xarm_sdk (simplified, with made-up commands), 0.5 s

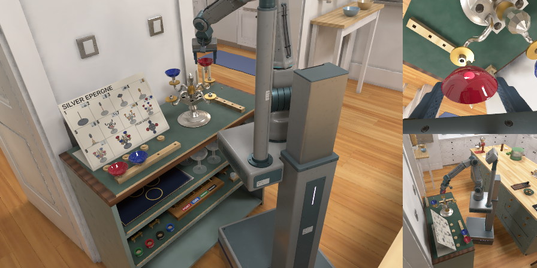R 504 130 295, 37 -12 -92, 35 94 2, 77. Base. Camera -857 610 839, 79 -25 -55, -34 -94 -7
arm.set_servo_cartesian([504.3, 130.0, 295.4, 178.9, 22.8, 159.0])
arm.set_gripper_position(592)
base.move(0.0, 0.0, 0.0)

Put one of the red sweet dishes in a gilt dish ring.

arm.set_servo_cartesian([523.2, 106.2, 262.7, 178.9, 22.7, 158.9])
arm.set_gripper_position(515)
